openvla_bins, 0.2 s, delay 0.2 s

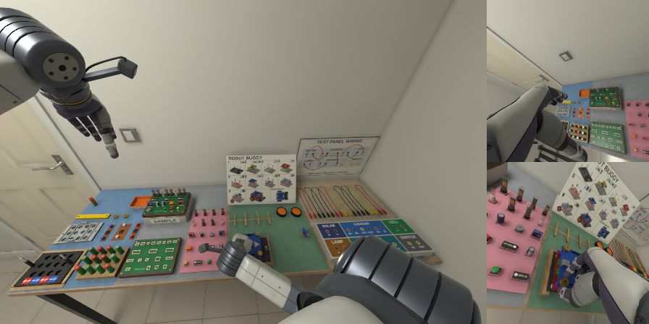R -22 379 669, 1 82 57, 24 -55 80, 8, tips 15 30 124, 17 63 126, 6 44 69, -10 40 60, -21 40 54. L -335 -47 413, 0 82 57, 61 46 -65, 96, tips 15 12 123, 21 -106 124, 4 -106 125, -13 -107 122, -28 -104 102. Base. Camera 787, 0 -82 -57

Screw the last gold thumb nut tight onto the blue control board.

127 129 128 127 57 79 13 128 131 129 127 123 128 128 128 132 128 128 133 127 127 131 128 128 128 128 128 128 255 128 128 128 128 128 128 128 128 128 128 128 128 128 128 128 128 128 128
